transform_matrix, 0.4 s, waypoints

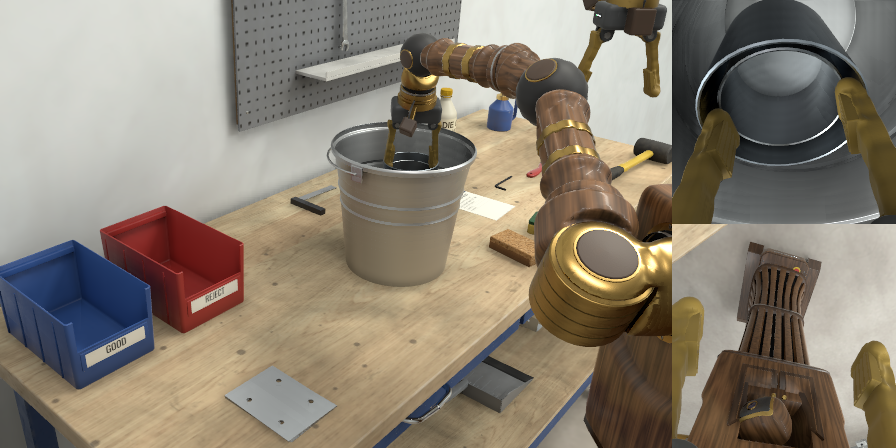R 426 63 445, 0 0 -100, 0 -100 0, 100. L 651 317 245, 19 -2 -98, 7 100 0, 68. Camera -547 551 714, 89 -7 -45, -7 -100 2
right matrix: 1.000 0.000 -0.002 0.426 0.000 -1.000 -0.005 0.063 -0.002 0.005 -1.000 0.445; gripper: 0.100
left matrix: -0.979 0.072 0.192 0.651 0.070 0.997 -0.018 0.317 -0.193 -0.004 -0.981 0.245; gripper: 0.068

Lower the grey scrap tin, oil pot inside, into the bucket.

right matrix: 1.000 0.000 -0.001 0.426 0.000 -1.000 -0.004 0.063 -0.001 0.004 -1.000 0.445
left matrix: -0.977 0.078 0.198 0.665 0.076 0.997 -0.017 0.321 -0.199 -0.002 -0.980 0.141; gripper: 0.086
